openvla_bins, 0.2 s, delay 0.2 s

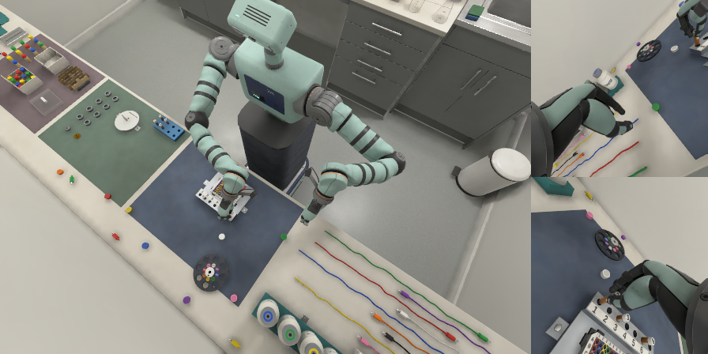R -149 149 948, 0 39 92, -59 75 -31, 5, tips 13 30 105, 20 45 105, 5 50 106. L 142 138 828, 2 38 92, 52 -79 32, 7, tips 13 -25 104, 13 -53 106, 6 -37 62. Base. Camera 1012, -2 -38 -92

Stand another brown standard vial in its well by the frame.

128 129 129 128 126 129 0 128 128 128 128 128 128 128 128 128 128 128 128 128 128 128 23 128 128 128 128 128 128 128 128 128 128 128 128
